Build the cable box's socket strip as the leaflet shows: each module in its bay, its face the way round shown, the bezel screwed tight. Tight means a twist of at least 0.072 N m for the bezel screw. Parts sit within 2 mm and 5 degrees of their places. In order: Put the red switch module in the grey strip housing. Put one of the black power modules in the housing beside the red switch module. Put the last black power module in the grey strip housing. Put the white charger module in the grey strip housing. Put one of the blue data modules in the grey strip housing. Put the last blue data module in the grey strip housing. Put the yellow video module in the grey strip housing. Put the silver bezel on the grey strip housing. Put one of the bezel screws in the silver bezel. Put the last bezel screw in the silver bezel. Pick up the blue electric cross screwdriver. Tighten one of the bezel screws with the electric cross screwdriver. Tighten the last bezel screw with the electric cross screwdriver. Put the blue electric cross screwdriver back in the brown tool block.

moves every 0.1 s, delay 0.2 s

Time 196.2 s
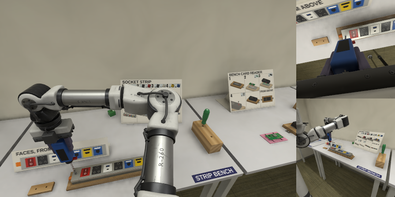C532 R417611332500600500598500521042e508558327

R500503501
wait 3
R500502500500501500500
R500501500500499500500
R500500500
hold
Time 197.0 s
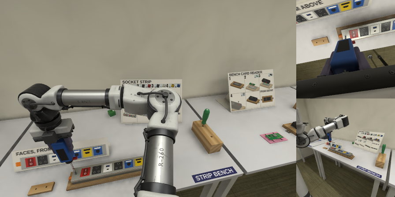C532 R417611332500600500598500521042e508558327

hold
R500497500
R500493500
R500485500
R504480501
R521485504
R540492508
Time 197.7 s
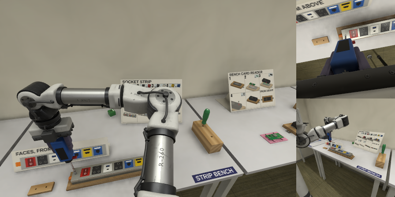C532 R417607332500600500598500521042e508556326

R551496510500501500500
R553496510
R552496509
R552496510499501500500
R552496510e542509480
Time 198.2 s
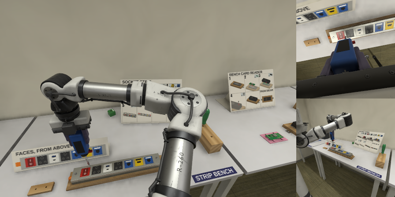C532 R438604336500600500598500520042e530556319

R552496510500501499500
R551495510500501499500
R552495510
R552496510500501500500
R552496510e532496467
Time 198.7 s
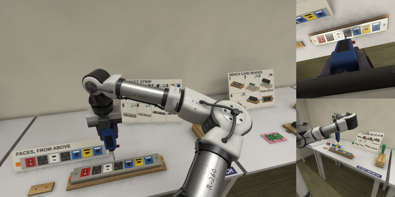C532 R465602341500600500598500519042e550560307

R552496509e529492465
R552496509e526496467
R552497508
R550497509
R541497507e515498476
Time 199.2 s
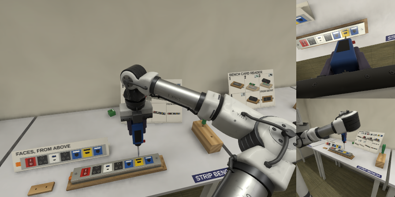C532 R491601345500600500598500518042e564560291

R530497505e509489479
R516497502e504489487
R506498501e501493494
hold
hold
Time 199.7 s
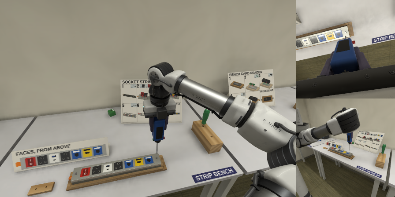C532 R507600348500600500598500518042e568557282

hold
R499508504
R499517508500500501500
R499520507
R500515503
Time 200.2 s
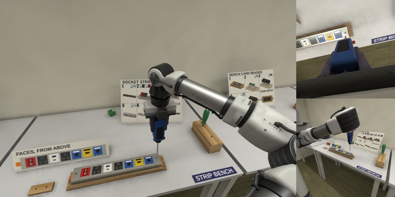C532 R507603349500600500598500518042e568559283

R500508500
hold
hold
hold
R500500499
R500501499
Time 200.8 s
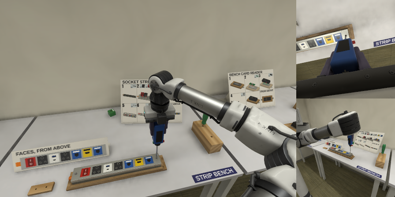C532 R507608350500600500598500518042e569561284

R501503499
R501503500
R500503500
R500503500
R500503500
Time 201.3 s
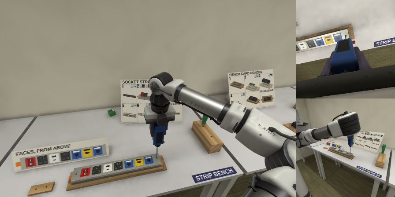C532 R507609350500600500598500518042e569562283

R500503500
R500504500500501500500
hold
hold
R500503500
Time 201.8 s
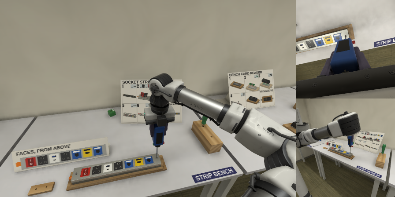C532 R507610350500600500598500517042e569562284

hold
hold
hold
hold
hold
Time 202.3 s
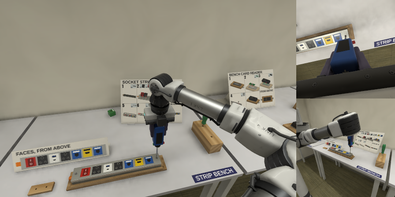C532 R507610350500600500598500517042e569562284

R500503500
hold
hold
hold
hold
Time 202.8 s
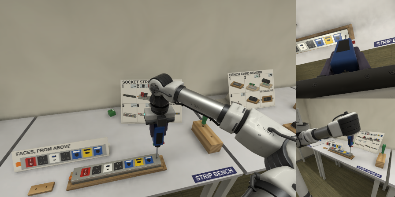C532 R507610350500600500598500517042e569562284

R500503500
hold
hold
hold
R500504500
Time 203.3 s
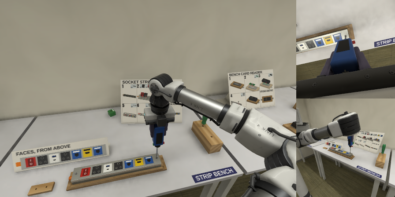C532 R507610350500600500598500517042e569562284

hold
R500503500
hold
hold
hold
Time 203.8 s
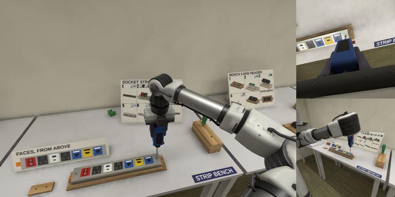C532 R507610350500600500598500517042e569562284

R500503500
hold
hold
R500504500
hold
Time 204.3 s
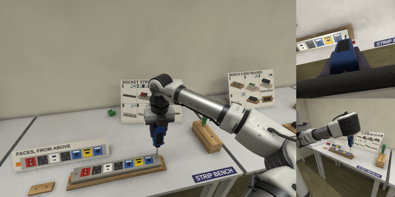C532 R507610350500600500598500517042e569562284

R500503500
hold
hold
hold
R500503500
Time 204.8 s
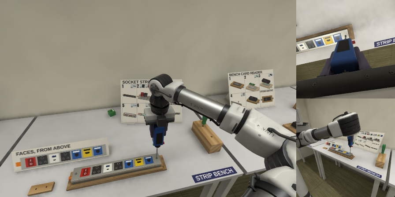C532 R507611350500600500598500517042e569562284

hold
hold
hold
R500503500
hold
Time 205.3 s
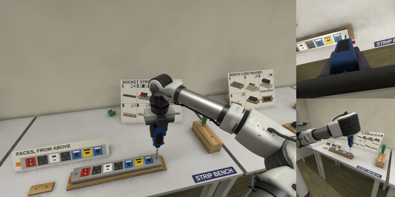C532 R507611350500600500598500517042e569562284

hold
R500504500
hold
R500503500
hold
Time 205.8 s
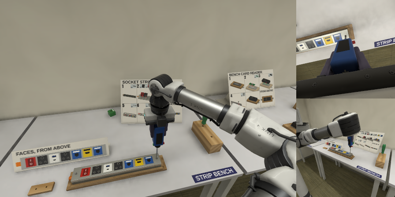C532 R507611350500600500598500517042e569562284

hold
hold
hold
R500503500
hold
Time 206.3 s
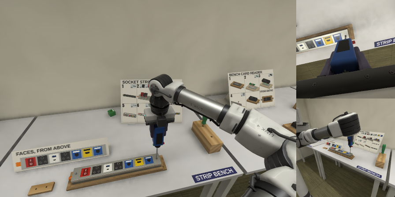C532 R507611350500600500598500517042e569562284

hold
hold
R500503500
hold
R500503500
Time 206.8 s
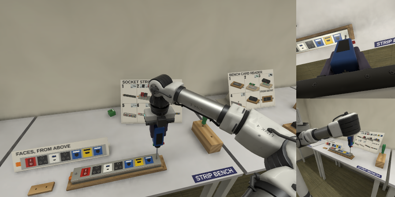C532 R507611350500600500598500517042e569562284

hold
R500503500500500500500
hold
hold
hold
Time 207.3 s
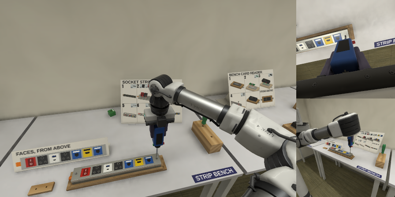C532 R507611350500600500598500519042e569563284

hold
hold
hold
hold
hold
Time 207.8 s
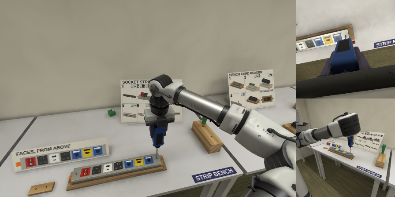C532 R507611350500600500598500520042e569563284

R500502501500501500500
R500501500500499500500
R500500500
R500500500500499500500
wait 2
R500497500
R500493500
R500485500
R503479501
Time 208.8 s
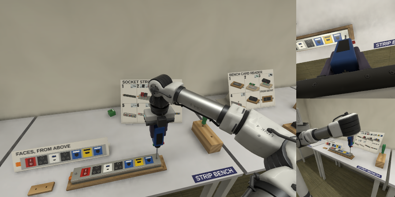C532 R507611350500600500598500521042e569562283

R519482509
R537489519
R549493525
R549493525500501500500
R548493525
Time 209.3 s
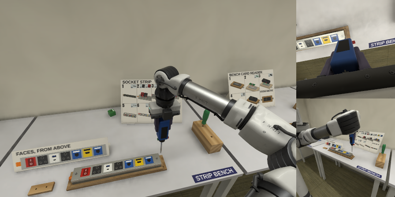C532 R517604355500600500598500521042e570561281

R548494525
R549495525
R550495524
R550494523
R551495520
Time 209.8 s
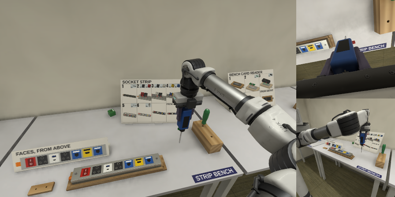C532 R542601367500600500598500520042e569561283

R552495517
R553495513
R554495509
R553496506
R544496503500500500500
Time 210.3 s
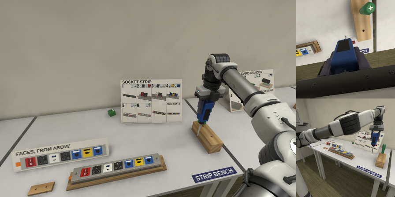C532 R569599375500600500598500520042e566562288

R532497501
R517498500
hold
hold
hold
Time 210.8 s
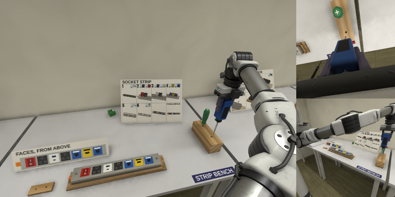C532 R585597376500600499598500520042e564561291

R499506504501501500500
R499512508
R499515508
R499511505
R499506501
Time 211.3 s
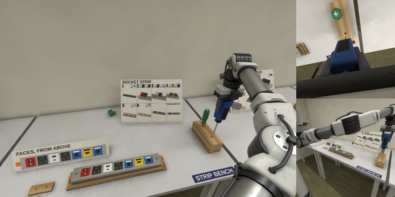C532 R585601378500600500598500519042e564564292

hold
R500499500
hold
hold
hold
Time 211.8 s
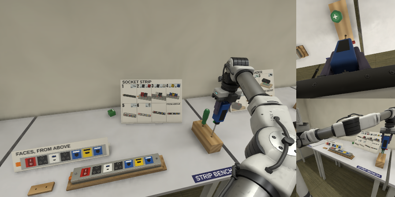C532 R585603379500600500598500519042e564564292

R500499500500499499500
R500501500
R500503500
R500505499
R500505499
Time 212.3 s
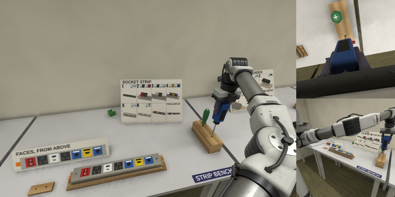C532 R585604379501600500598499520042e564565292

R500505500
R500505500
R500505500
R500505499
R500505500500500500500
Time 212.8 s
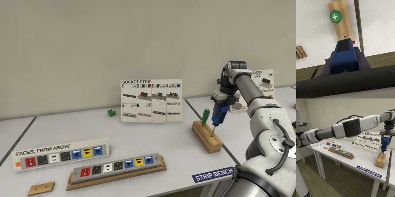C532 R585607379501600500598499520042e565566292

R500504500
R500502500
hold
hold
hold
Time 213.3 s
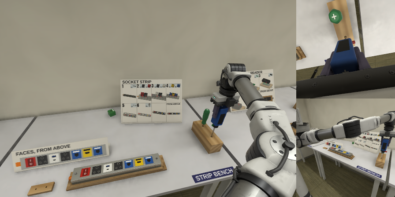C532 R585609379501600500598499520042e566567291

R501509500
R501520499500501501500
R501525499
R500521500
R500516500
R500510500
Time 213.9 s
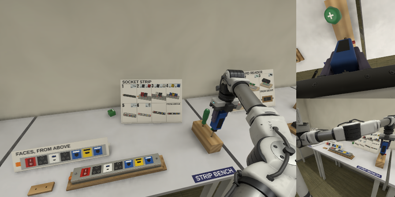C532 R585618379500600500598500519042e567572290

R500505500
hold
R500499500500500499500
hold
hold
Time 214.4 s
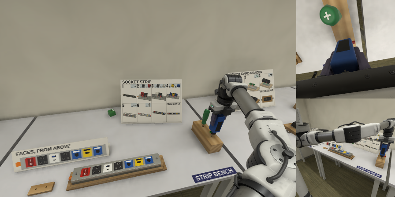C532 R585621379500600500598500519042e567573290

R500500500500500500533
hold
hold
hold
R500500500
hold
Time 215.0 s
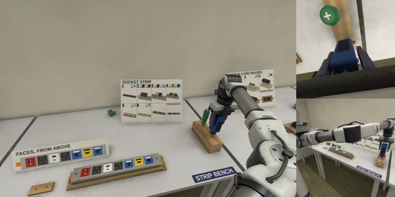C532 R585621379500600500598500519069e567573290

hold
hold
R500486500
R500470500
R500456500
R499452498500500500535
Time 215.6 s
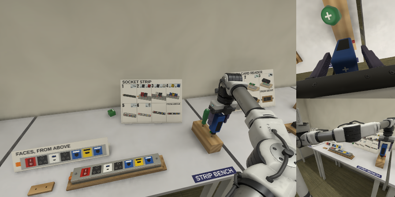C532 R585616379500600500598500519075e567570291

R493454487
R486459476
R481464467499500500500
R478467467
R481474472
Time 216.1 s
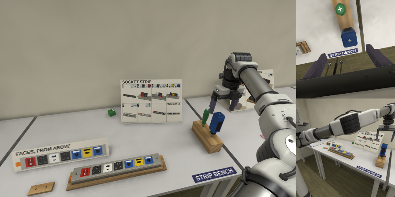C532 R580594371500600500598500520110e568559284

R486482480
R492490489
hold
hold
hold
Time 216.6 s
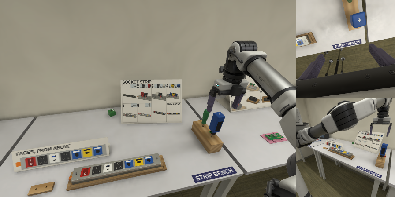C532 R574586362500600499598500520110e570555276

hold
hold
hold
hold
hold
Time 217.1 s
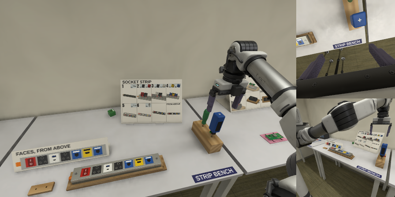C532 R574586362500600499598500519110e570555276

hold
hold
hold
